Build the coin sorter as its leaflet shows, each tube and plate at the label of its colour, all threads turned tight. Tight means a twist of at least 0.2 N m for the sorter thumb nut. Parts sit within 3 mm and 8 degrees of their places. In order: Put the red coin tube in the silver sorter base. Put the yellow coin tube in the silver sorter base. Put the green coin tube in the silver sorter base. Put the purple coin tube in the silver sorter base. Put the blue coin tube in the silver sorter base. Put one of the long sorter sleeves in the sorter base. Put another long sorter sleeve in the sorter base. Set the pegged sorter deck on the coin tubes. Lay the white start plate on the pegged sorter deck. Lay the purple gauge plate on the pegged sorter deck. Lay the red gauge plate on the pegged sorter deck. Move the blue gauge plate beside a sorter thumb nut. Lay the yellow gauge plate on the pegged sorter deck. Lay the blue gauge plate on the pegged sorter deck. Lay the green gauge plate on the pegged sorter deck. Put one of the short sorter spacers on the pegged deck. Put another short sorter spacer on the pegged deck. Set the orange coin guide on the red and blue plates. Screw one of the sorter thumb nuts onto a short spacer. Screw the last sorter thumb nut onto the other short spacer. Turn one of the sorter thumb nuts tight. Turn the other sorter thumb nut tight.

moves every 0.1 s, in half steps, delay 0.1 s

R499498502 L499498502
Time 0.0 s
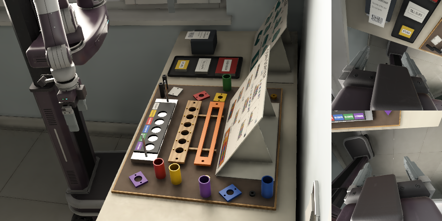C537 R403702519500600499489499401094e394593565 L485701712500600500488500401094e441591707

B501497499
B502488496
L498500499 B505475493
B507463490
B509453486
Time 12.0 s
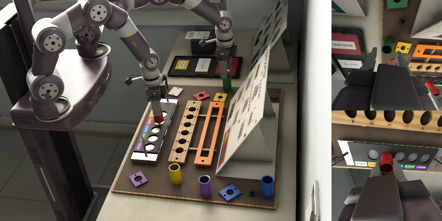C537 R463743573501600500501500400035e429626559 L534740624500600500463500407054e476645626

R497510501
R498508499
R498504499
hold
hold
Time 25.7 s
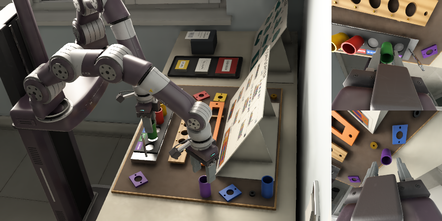C537 R499739481501600499562499422054e445647507 L456742549500600500475500403035e435626581

hold
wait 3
R498508503 L498502503
R498522503 L497508505
R498536503 L497512505
R498542503 L498512503
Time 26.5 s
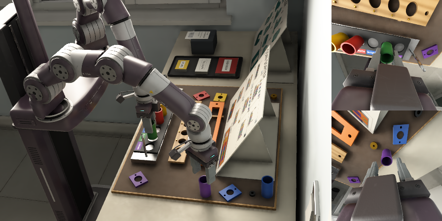C537 R499742481501600499562499422054e445648507 L456743549500600500475500403035e435627581

R496538502 L498512503
R498524503 L498510503
R498510503 L499504502500500500500
hold
hold
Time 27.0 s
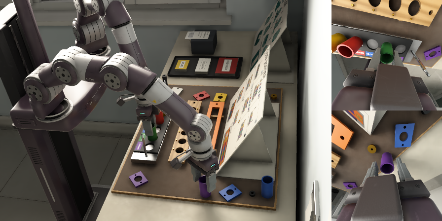C537 R499750481501600499562499422054e447653506 L456746549500600500475500403035e436629579

R499498502500500500477
hold
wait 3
R499496502500500500495
hold
hold
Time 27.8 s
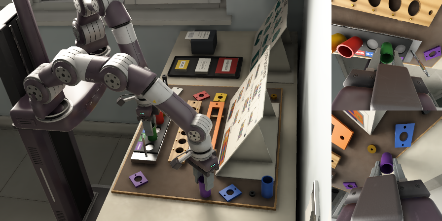C537 R499750481501600500562499422035e447653506 L456746549500600500475500403035e436629579

hold
L498498503500500500510
R498496503 L498496503500500500508
R497486505 L498484503
R490476510 L499468502
R477476530 L498444506
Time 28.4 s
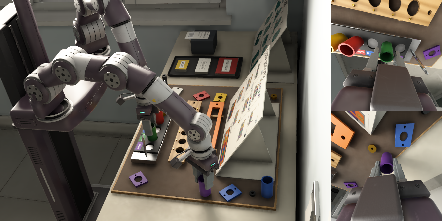C537 R499749482501600499562499422035e447653506 L456744549500600500475500403043e435628580

R460480550500498500500 L496426512
R446484567499496502500 L495432535
R437484578499494502500 L493450559500500500493
R434486581502494501500 L491476584500502500500
R434488581502494501500 L489494600502504501500
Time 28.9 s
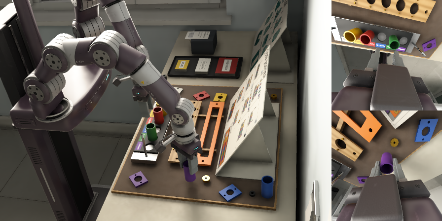C537 R486745497501600499565498424035e441639514 L455729558500600499474499403036e431616590

R434488581502494501500 L490502605502504501500
R436486582502494501500 L492502606502504501500
R434486581502494501500 L494504608501504498500
R434488581501494503500 L499506607501504498500
R434488581501494503500 L507506607503506499500
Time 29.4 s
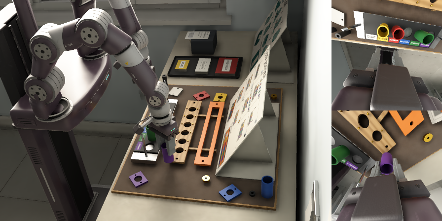C537 R469742518501600499569498427035e433627525 L453730585500600499471499404036e430610605

R435488579502494501500 L514506607503506499500
R442490569 L520508604503504499500
R452494559502496501500 L526510603503504499500
R468504539 L533510600503506499500
R485512519 L535510600503506499500
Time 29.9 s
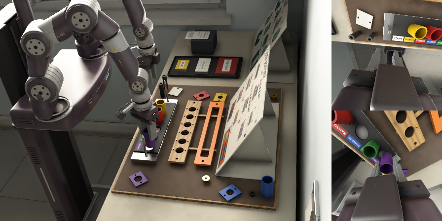C537 R455740536501600499572499430035e425620536 L458732613500600499466499406036e434609619

R495510507 L539512598503504499500
R499504502 L537512594503504499500
L530514579
L521518558
L510522531
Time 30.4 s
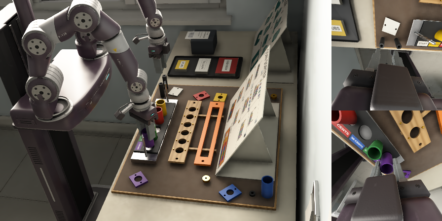C537 R454742538500600500572500430035e425621538 L468736637500600499463499407036e443614634

L504526512
L501518503
hold
hold
hold
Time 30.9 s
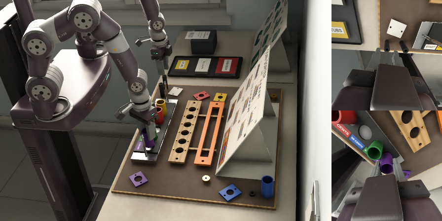C537 R454742538500600500572500430035e425621538 L469740639500600500463500407036e446617635

hold
L498498499
R497500498 L498498496
hold
hold
R498498499
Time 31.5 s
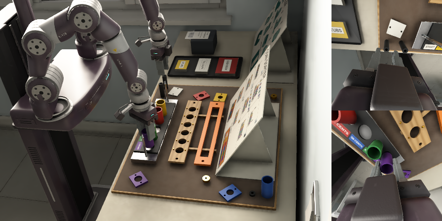C537 R454742538500600500572500430035e425621538 L469740638500600500463500407036e446617635

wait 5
R496504499
R496508499
R496510499503500499500
R497512501
R498512499
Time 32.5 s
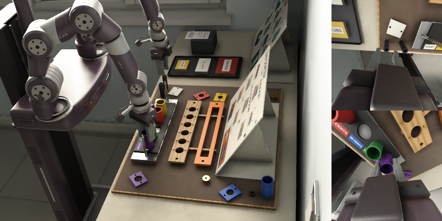C537 R454744537500600501572500430035e426622537 L469740638500600500463500407036e446617635

R498510499
hold
R496506499498500499500
hold
hold
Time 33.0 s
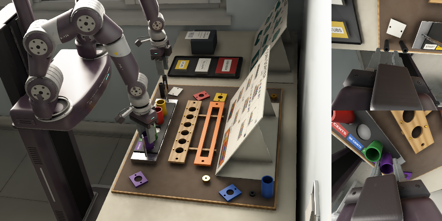C537 R454745537500600501572500430035e427623537 L469740638500600500463500407036e446617635

hold
R496500499
R496496499
R497494501498500499500
hold
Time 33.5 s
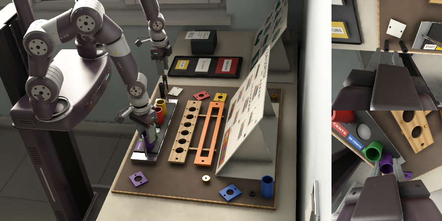C537 R454745537501600501572500430035e427623537 L469740638500600500463500407036e446617635

hold
R498500499
R498506499
R498510499
hold
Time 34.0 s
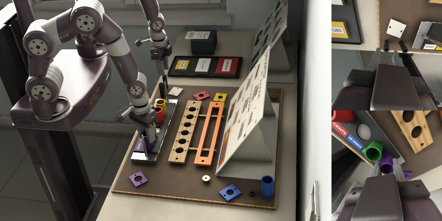C537 R454745538501600500572499430035e427623538 L469740638500600500463500407036e446617635

hold
hold
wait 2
R496502499
R496496499
R498494499501500498500
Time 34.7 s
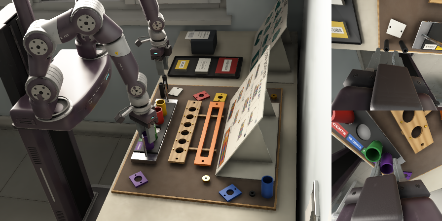C537 R454745538501600500572499430035e427623538 L469740638500600500463500407036e446617635

R498496499502500497500
hold
hold
R500500500
R502504501
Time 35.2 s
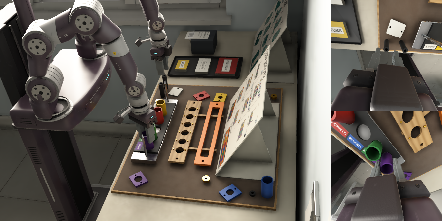C537 R454745537503600501572499430035e426623537 L469740638500600500463500407036e446617635

hold
R498500503
R496500502
R494498501
R496498499
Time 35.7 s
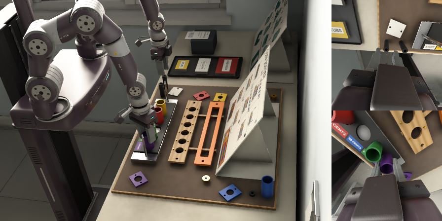C537 R454745538503600501572498430035e427623538 L469740638500600500463500407036e446617635

R497498498
R498500496
R499498497
R501498498
R502500501
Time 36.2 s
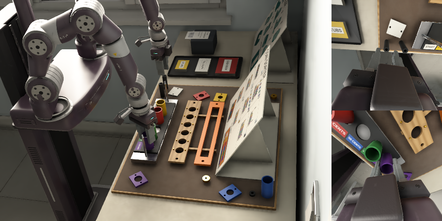C537 R454745537503600501572499430035e427623537 L469740638500600500463500407036e446617635

R499502502
R497504501
R496504499
hold
hold
hold
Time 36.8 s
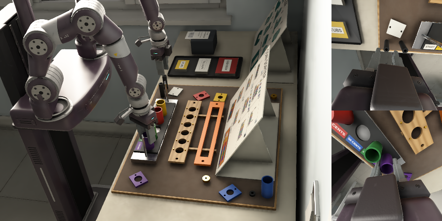C537 R454746538503600501572498430035e427624537 L469740638500600500463500407036e446617635

hold
R497500501500500500510
R497496501500500500508
R498484499
R498468499
R499442497
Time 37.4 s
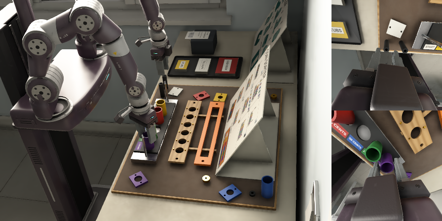C537 R454744537503600501572499430043e427623537 L469740638500600500463500407036e446617635

R505424493
R520434475
R538456456501502498511
R559480436500510493500
R573496426499516487500
